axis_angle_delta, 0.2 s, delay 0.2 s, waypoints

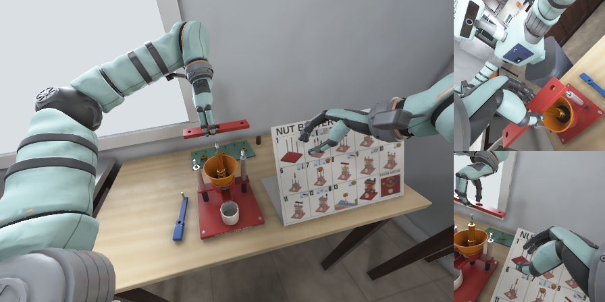R 490 23 1109, -11 49 -86, 85 49 18, 26, tips 13 20 105, 20 59 105, 6 59 105. L 446 258 1127, 4 -4 -100, 75 66 0, 26, tips 12 -17 105, 20 -55 105, 5 -56 105. Base. Head 28 29. Camera 175 43 1323, 66 41 -63, 46 -88 -9

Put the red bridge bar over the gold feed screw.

right position: 0.0 0.0 0.0; rotation: -0.15 0.99 0.08 0.5; gripper: 2.6; thumb: 0.0 0.0 0.0; middle: 0.0 -0.1 0.0
left position: -2.1 -0.7 -4.4; rotation: -0.68 0.02 -0.74 1.2; gripper: 1.2; thumb: 0.2 -2.2 -0.6; index: -0.2 1.0 -0.3; middle: 0.0 1.0 -0.4
base: 0.0 0.1 -0.1
head: -0.9 0.2
